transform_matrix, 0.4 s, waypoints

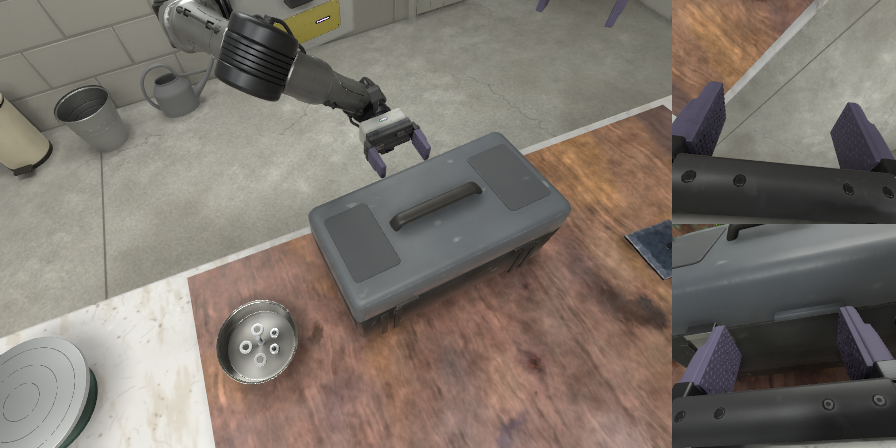R 506 -1 144, 99 -10 -9, -10 -99 0, 86. L 548 294 354, 8 -15 -99, -89 -45 0, 94. Camera 910 -322 732, -50 19 -84, 50 86 -10
right matrix: 0.094 -0.103 0.990 0.506 -0.009 -0.995 -0.103 -0.001 0.996 0.001 -0.095 0.144; gripper: 0.086
left matrix: 0.440 -0.895 0.076 0.548 -0.881 -0.446 -0.154 0.294 0.172 0.001 -0.985 0.354; gripper: 0.094

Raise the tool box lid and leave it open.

right matrix: 0.014 -0.112 0.994 0.510 -0.003 -0.994 -0.112 -0.027 1.000 -0.002 -0.014 0.152
left matrix: 0.440 -0.895 0.076 0.548 -0.881 -0.447 -0.154 0.294 0.172 0.001 -0.985 0.354
